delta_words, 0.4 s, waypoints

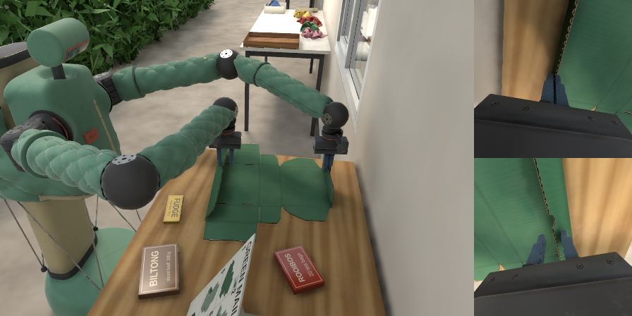R -42 688 1062, 0 100 0, -100 0 7, 30. L 322 693 1034, 2 100 0, -100 2 7, 2. Base. Camera 753, 0 53 85, 100 0 0

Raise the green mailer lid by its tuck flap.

R right 11 down 10 near 1 tipaway 0 close 1 L left 2 down 4 tipleft 1 close 2 B500500500
